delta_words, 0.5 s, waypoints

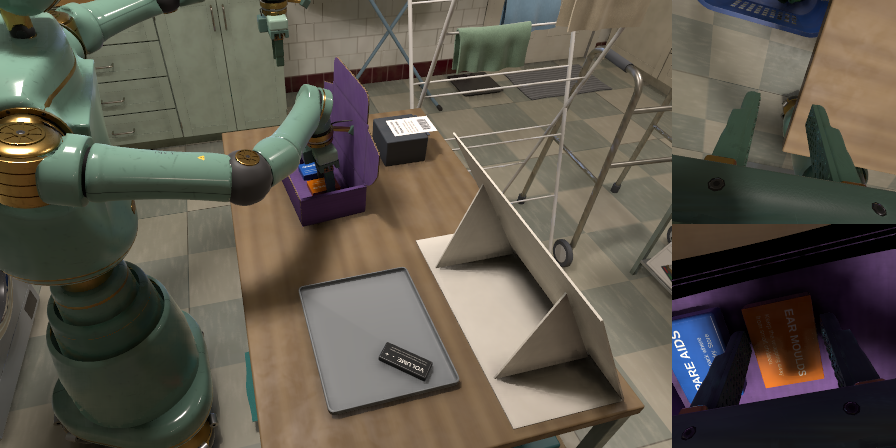R -25 702 914, 11 99 4, 35 0 -94, 56. L -157 545 1256, 0 100 1, 26 1 -96, 38. Base. Camera 726, 0 68 74, 100 0 0

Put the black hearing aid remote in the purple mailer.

R left 14 up 81 near 55 cw 5 L right 0
